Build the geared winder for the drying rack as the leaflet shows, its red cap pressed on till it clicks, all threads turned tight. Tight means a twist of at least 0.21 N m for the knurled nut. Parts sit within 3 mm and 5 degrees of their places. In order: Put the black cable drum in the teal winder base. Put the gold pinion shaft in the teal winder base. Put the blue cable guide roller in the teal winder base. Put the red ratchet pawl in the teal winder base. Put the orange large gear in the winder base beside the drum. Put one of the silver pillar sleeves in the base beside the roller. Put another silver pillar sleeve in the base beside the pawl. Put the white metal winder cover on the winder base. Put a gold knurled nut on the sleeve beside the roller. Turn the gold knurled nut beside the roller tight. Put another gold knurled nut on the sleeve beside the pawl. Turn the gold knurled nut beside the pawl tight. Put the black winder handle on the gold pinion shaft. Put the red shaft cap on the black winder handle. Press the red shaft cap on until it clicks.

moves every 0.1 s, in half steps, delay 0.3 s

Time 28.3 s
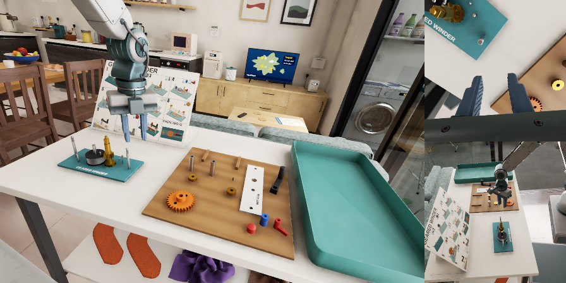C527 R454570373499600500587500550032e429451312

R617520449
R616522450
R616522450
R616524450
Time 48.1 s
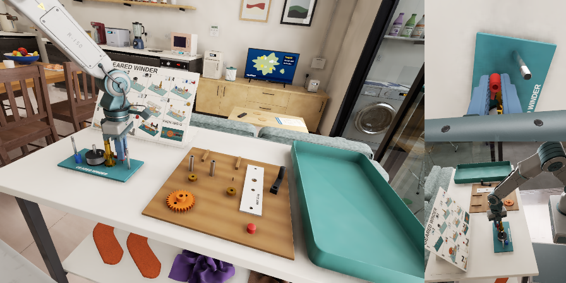C527 R434594388500600500500500400014e399472339

R500512500
R500508500
hold
hold
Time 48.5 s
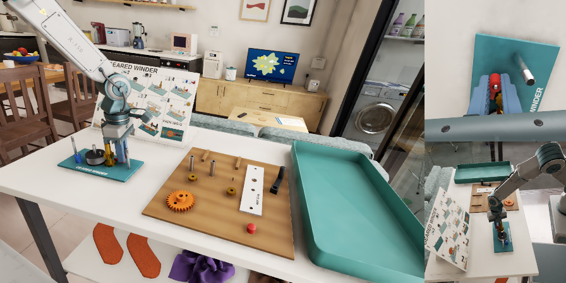C527 R434597388500600500500500400014e398473340

R500500500500500500510
R500500500500500500508
hold
hold
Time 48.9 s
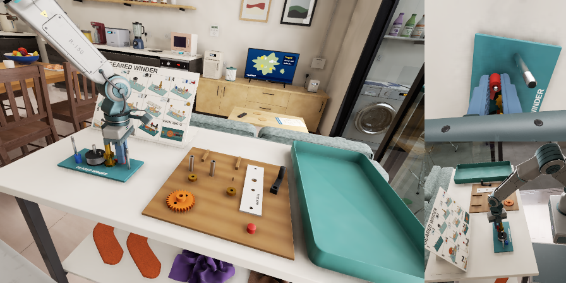C527 R434598388500600500500500400014e398474341

R501484498
R501456498
R500432500
R500422500
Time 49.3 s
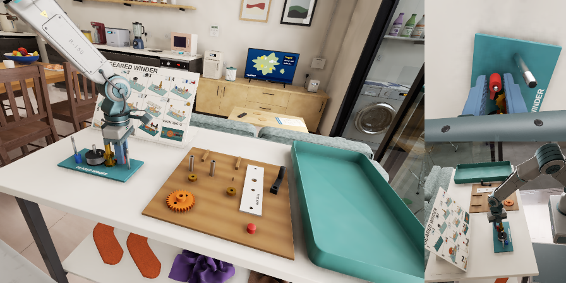C527 R434597388500600500500500400022e398474341

R505428496500498500500
R517444488500496500500
R540464470500490500500
R569482449500484500500
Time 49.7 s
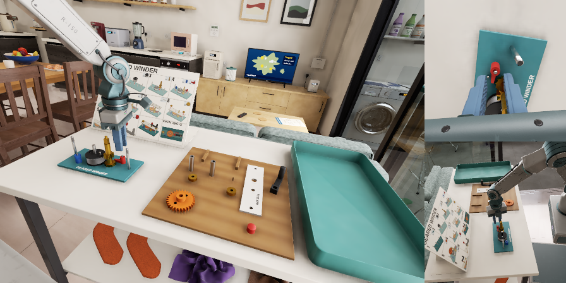C527 R434584388500600500500500400022e398468334

R593496431500478500517e553478483
R604506421500474500500
R608516419500472500500
R608520419500474500500
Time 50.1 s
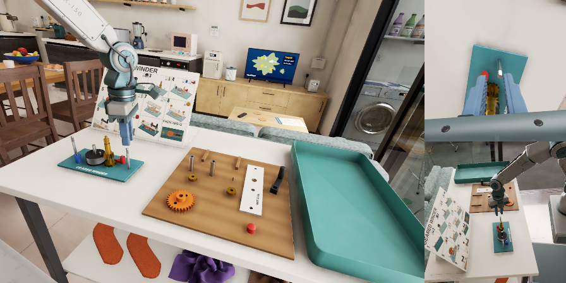C527 R445577380500600500509500400022e403461328

R604526423497474500500
R593528431498476499500
R582530439498480499500
R566528450500484500500
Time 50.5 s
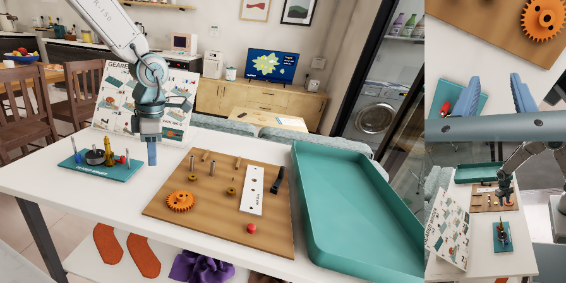C527 R467580364500600501528501404039e417458325

R549528462500488500500
R531526476500492500500
R517520488
R505510496500498500500
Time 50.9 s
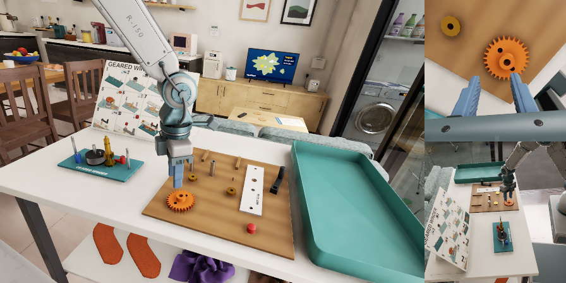C527 R483586352500600500541500409039e431460326

R500502500
R500498500
hold
hold
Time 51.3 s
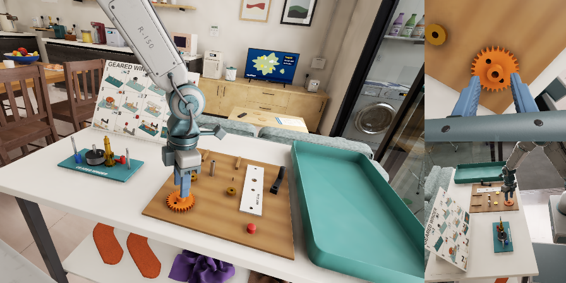C527 R486590350500600500544500410039e437462328

R500512500
R500524500
R500530500
R500528500e508516519
R500524500
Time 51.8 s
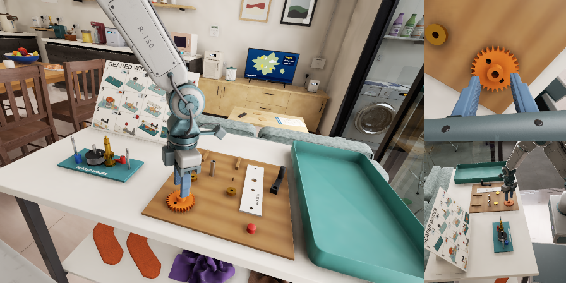C527 R486590350500600500544500410039e437462328

R500518500
hold
hold
hold
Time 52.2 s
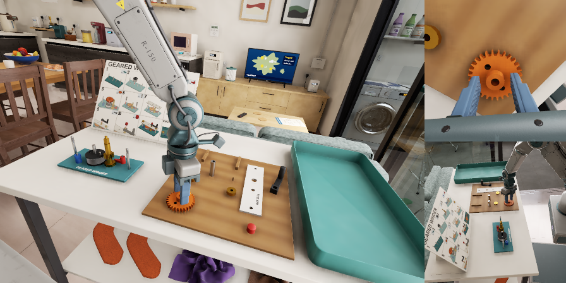C527 R486596350500600500544500410039e439465331

R500500500500500500475
hold
hold
hold
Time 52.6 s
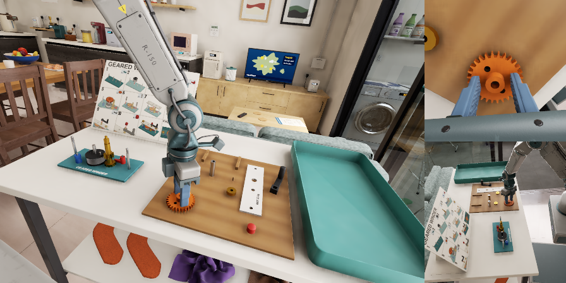C527 R486597350500600500543500410039e440466332

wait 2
R493482502500496500500
R482462504500488500500
R455446506500470500500
R430440512500452500500
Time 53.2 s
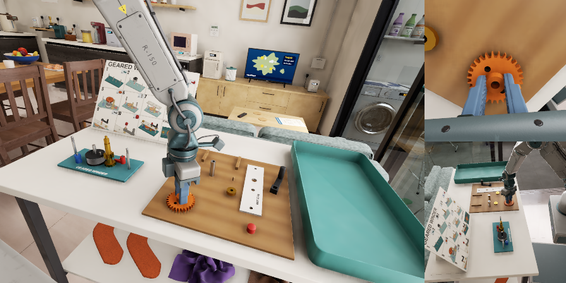C527 R486597350500600500543500410022e440466332

R409440521500438500500
R397444527500428500500
R390450535500422500500
R388452541500418500500
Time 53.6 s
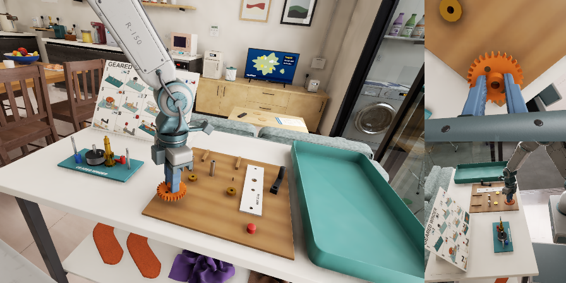C527 R478588351500600500560500420022e432459324

R389456546500416500500
R393460551500416500500
R397464559499416502500
R399468566499416502500
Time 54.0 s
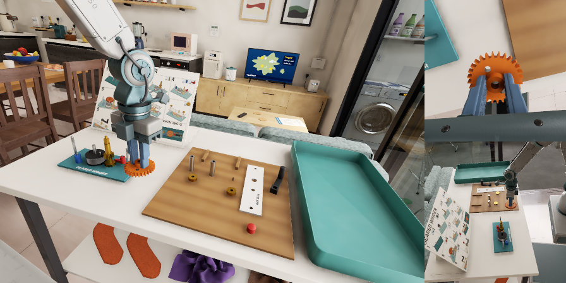C527 R456577358500600500593500463022e421451312

R404474570500420500500e472506517
R411482568502424501500e473510525
R423490564502432501500
R438498558500442500500
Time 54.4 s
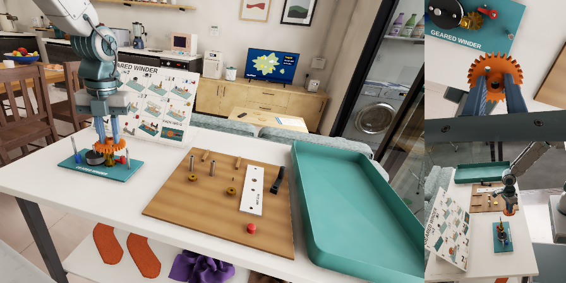C527 R434569370500600499597500523022e416449308

R454510548500456500500
R465524536502468501500
R483540519502482501500
R495552506
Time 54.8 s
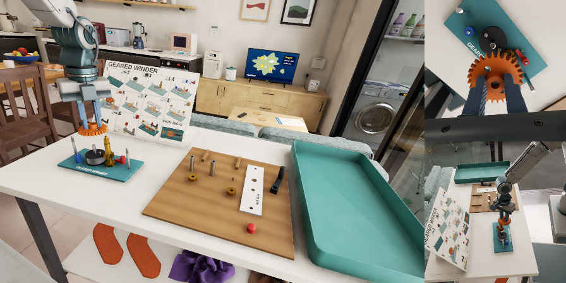C527 R417567383500600500575500567022e412452315

R500552500
R500540500
R501522498
hold
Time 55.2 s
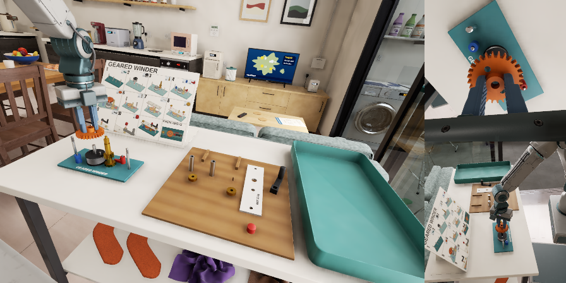C527 R412574388500600500563500577022e410456322

hold
hold
hold
R503500500
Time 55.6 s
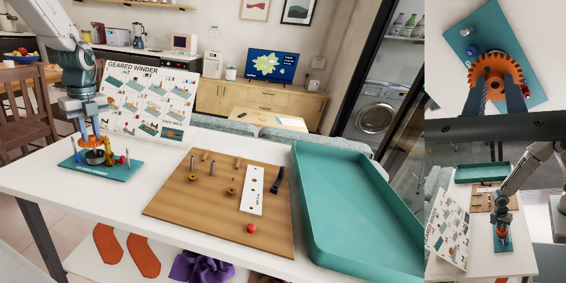C527 R412580388500600500563500577022e410458325

R504502498
R506504499
R504506498
R503506500
R500508500
R500510500
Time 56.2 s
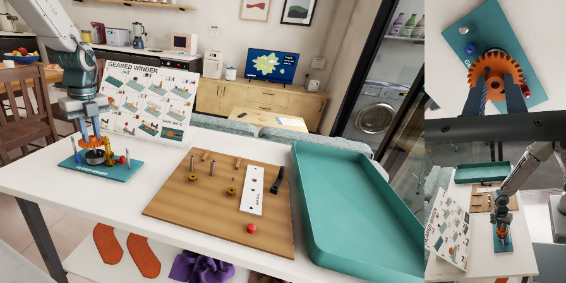C527 R413580387500600500564500577022e410458325

R500510500
R500510500
R500510500
R500510500
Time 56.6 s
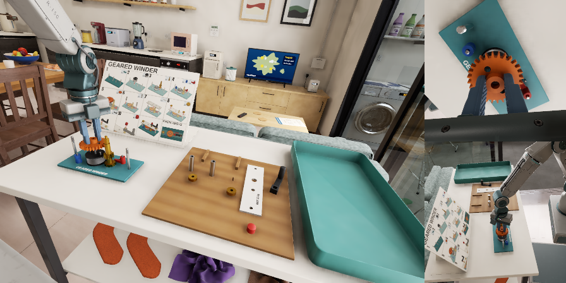C527 R413582387500600500564500577022e410459326

R500510500
R500510500
R500510500
R500510500
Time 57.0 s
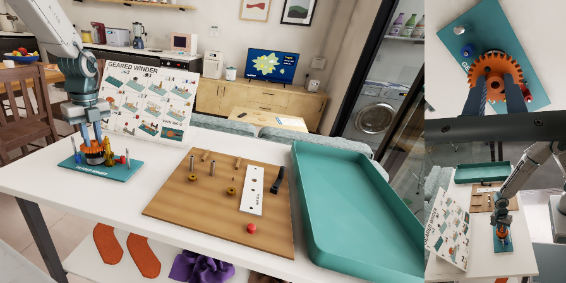C527 R413584387500600500564500577022e410460328

R500510500
R500510500
R500510500
R500510500
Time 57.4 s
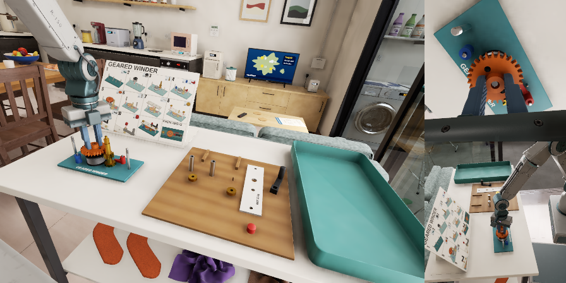C527 R413586387500600500564500577022e410461329

R500510500
hold
hold
hold
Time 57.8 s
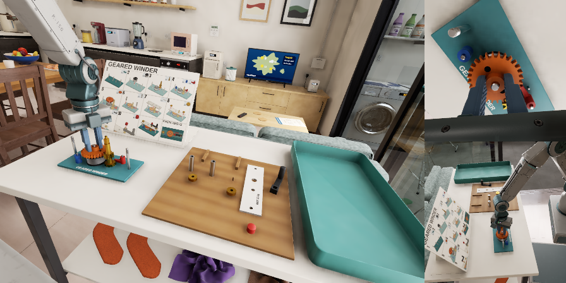C527 R413589387500600500564500577022e410462331

R501500498500500500510
R501500498500500500509
hold
hold
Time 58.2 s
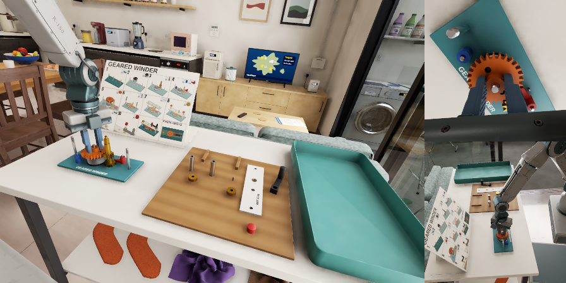C527 R413589387500600500564500577022e410462331

R500486500
R500462500
R502438501
R506426502500502500500
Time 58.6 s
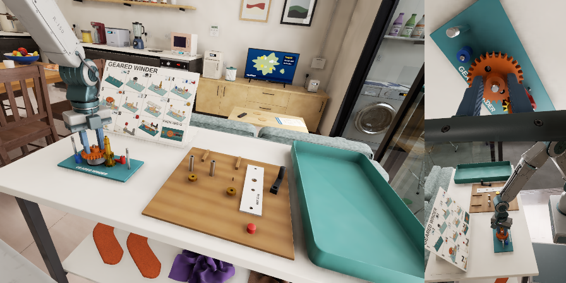C527 R413590387500600500564500577031e410462331

R528428506500508500500
R563442513500518500500e516486479
R595460517499526502500e524498498
R615476518499532502500
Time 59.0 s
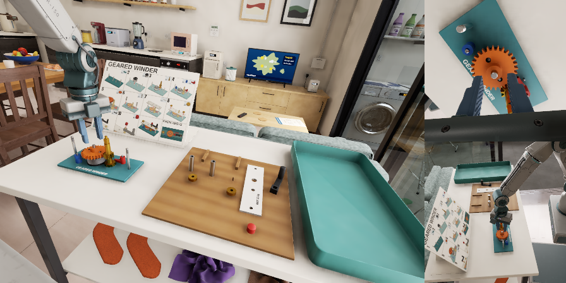C527 R414579388500600500564500577031e411458324

R625488515500536500500
R628498510498536499500
R628506504498536499500
R627512499500536500500
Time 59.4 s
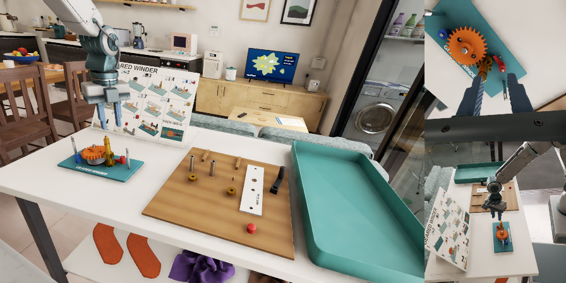C527 R431569391499600500576500565031e416456323

R627514492501536498500
R627518486501536498500
R623520481501536498500
R621524477500536500500e552530525
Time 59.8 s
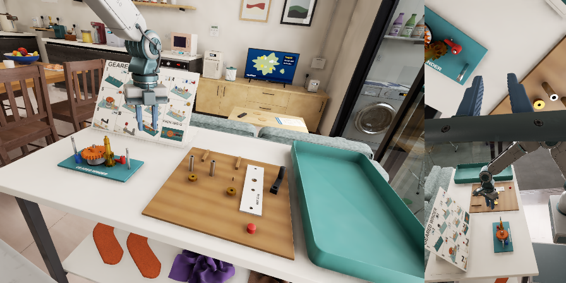C527 R457570392499600499590501543031e426460328

R613526473500532500500e550532523
R601526474500528500500e548532519
R585526474501524498500
R569524475501520498500
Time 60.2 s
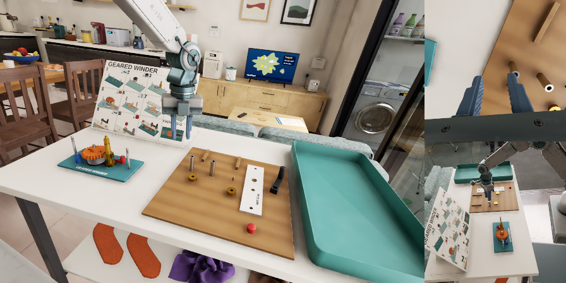C527 R483574389500600500598500519031e437466333

R552524482500516500500
R534522488500510500500
R518516493500506500500
R505508496
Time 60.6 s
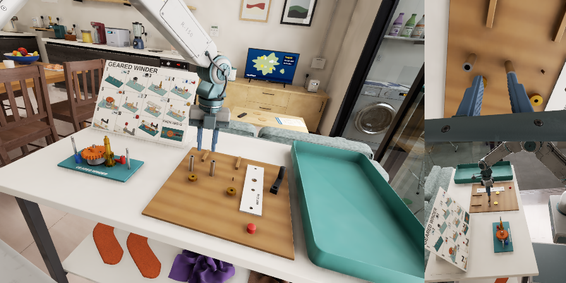C527 R501580384500600500600500501031e446471336

R501502498
hold
hold
R498516499
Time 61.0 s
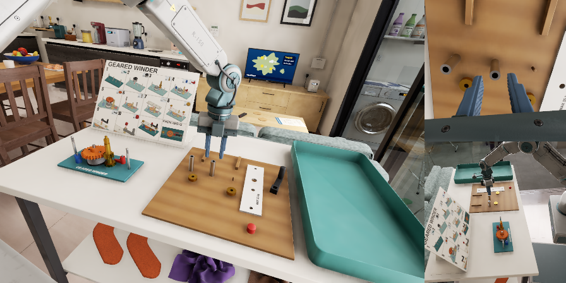C527 R506583382499600500600501495031e450474337

R498532499
R500542500
R500540500
R500532500
R500522500
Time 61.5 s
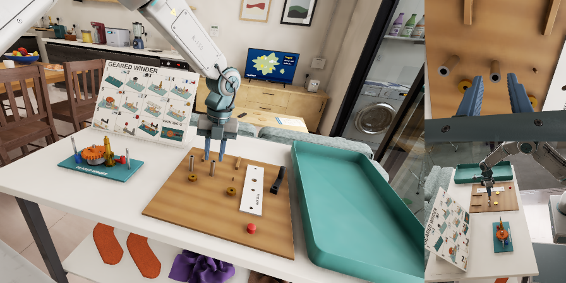C527 R506586382499600500600501495031e450475338

R500512500
hold
hold
R499498502500500500477
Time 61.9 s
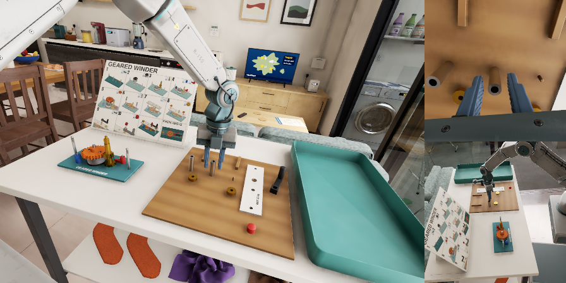C527 R506593382499600500600501495031e452479340

hold
R500500500
hold
hold
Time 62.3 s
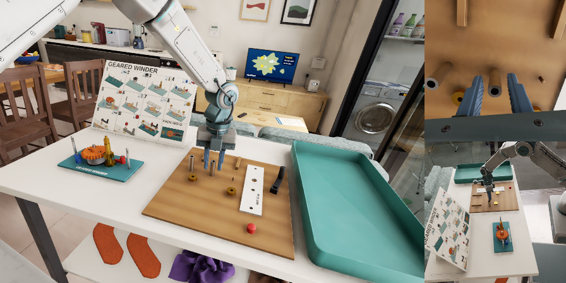C527 R506594382499600500600501495021e452479340

hold
R500482500
R496464499
R480458493
R458464483
R428466473
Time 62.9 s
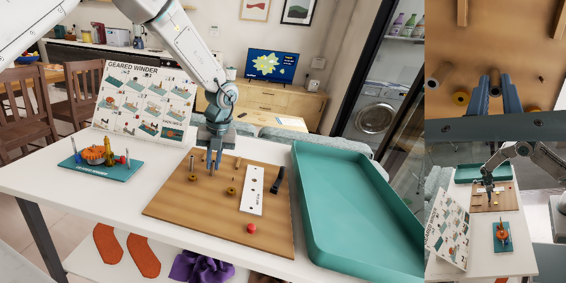C527 R506593382499600500600501495015e452478340

R402466467e430442464
R386468468
R378472472500502500500
R376476478
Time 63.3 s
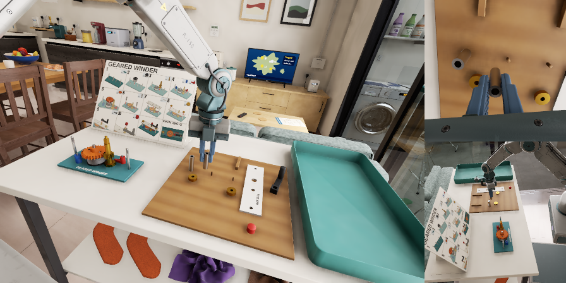C527 R498585379500600500600500495015e445470335

R375478485
R375478492
R374480500
R374480507
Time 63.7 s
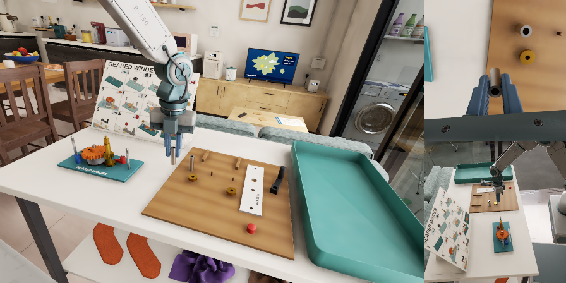C527 R474579373500600501600500495015e430459325

R374484517
R375484525499502502500e445494486
R377486532
R380488539
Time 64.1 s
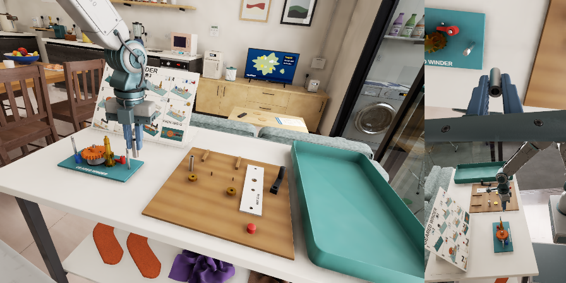C527 R448574372500600500600500495015e418453317

R385492545500500500500
R395494548
R405496548
R422500543
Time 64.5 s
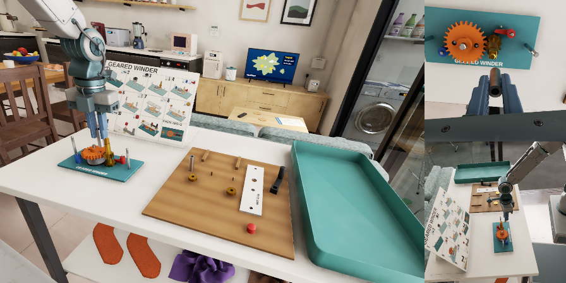C527 R422572378500600500600500494015e407453315

R438504535
R457510527
R471510518e479516514
R488508509
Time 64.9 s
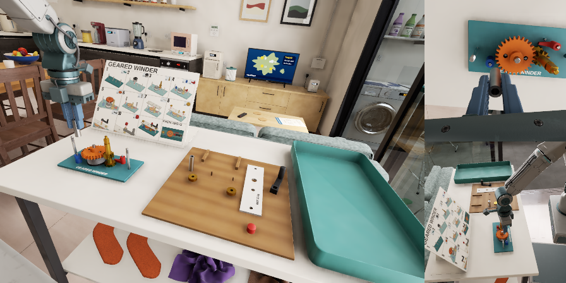C527 R402571387500600500600500494015e399456319

R496502502
hold
hold
R500500500
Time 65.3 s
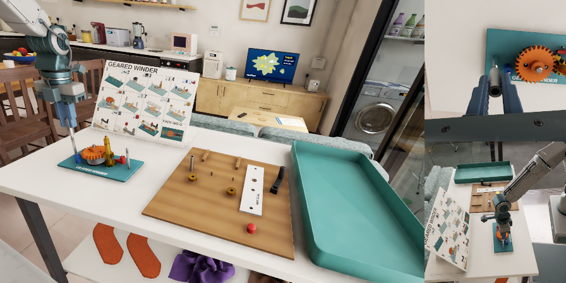C527 R395573392500600500600500494015e395460322

R500502500
R500504500
R500506500
R501506498
R501506498
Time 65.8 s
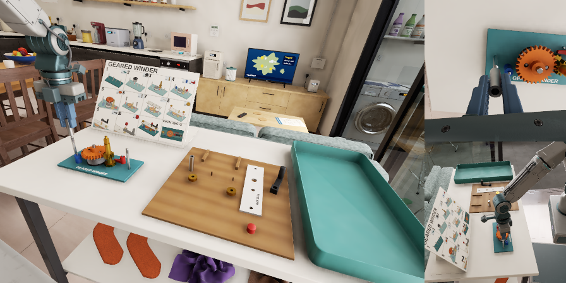C527 R395573392500600500600500494015e395460322

R500508500
R502510501
R502510501
R500510500
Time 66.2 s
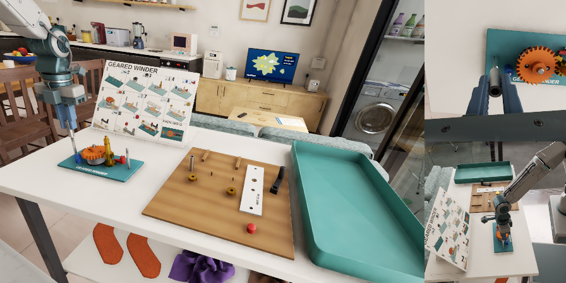C527 R395574391500600500600500494015e395460323

R500510500
R501510498
R501508498
R500508500
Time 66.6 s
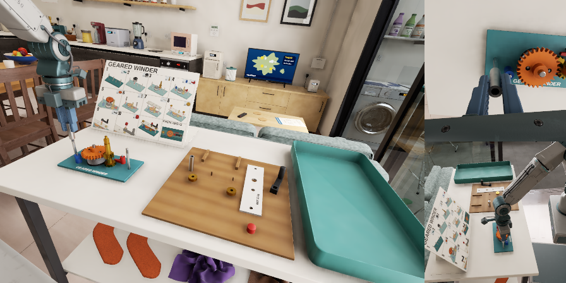C527 R395577392500600500600500494015e394461324

R500510500
R500510500
R500508500
hold
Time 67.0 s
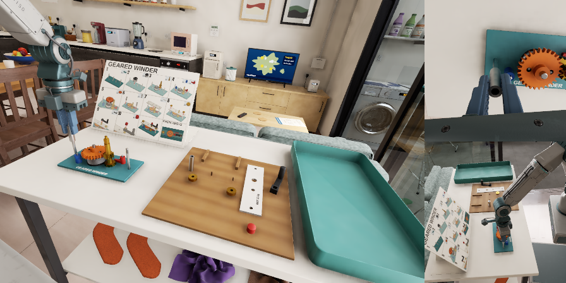C527 R395578391500600500600500494015e394462325

R500500500
hold
hold
R500512500
